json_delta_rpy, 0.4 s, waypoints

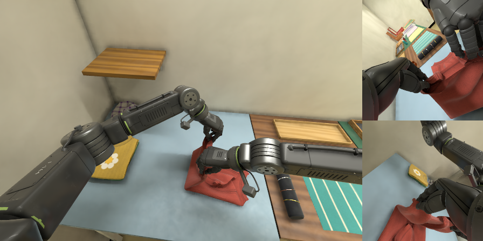R 383 -42 166, 7 20 -98, 29 93 22, 1, tips 12 31 105, 18 44 106, 4 45 106, -11 40 103, -24 40 92. L 514 -72 166, 0 -3 -100, 6 100 -3, 0, tips 13 -32 105, 19 -44 106, 3 -44 106, -11 -38 102, -23 -40 91. Base. Camera 135 7 647, 69 6 -72, 9 -100 0

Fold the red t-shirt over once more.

{"right": {"position": {"x": -11.6, "y": -58.8, "z": -30.6}, "rotation": {"roll": 3.3, "pitch": -1.0, "yaw": 0.1}, "grip": 0.00, "thumb": {"thumb_x": 6.8, "thumb_y": 41.6, "thumb_z": -27.3}, "index": {"index_x": -3.3, "index_y": -25.3, "index_z": -14.4}, "middle": {"middle_x": 0.0, "middle_y": -14.2, "middle_z": -8.3}, "ring": {"ring_x": 0.6, "ring_y": -2.2, "ring_z": -1.0}, "little": {"little_x": 0.1, "little_y": 0.0, "little_z": 0.0}}, "left": {"position": {"x": -11.5, "y": -59.2, "z": -29.8}, "rotation": {"roll": 3.5, "pitch": -0.3, "yaw": -0.1}, "thumb": {"thumb_x": 6.1, "thumb_y": -40.3, "thumb_z": -27.2}, "index": {"index_x": -4.2, "index_y": 25.1, "index_z": -14.0}, "middle": {"middle_x": 1.4, "middle_y": 13.7, "middle_z": -7.9}, "ring": {"ring_x": 0.1, "ring_y": -0.4, "ring_z": -0.3}, "little": {"little_x": 0.1, "little_y": 0.0, "little_z": 0.0}}, "base": {"forward": 0.2, "left": 0.1, "turn_left": 0.0}}
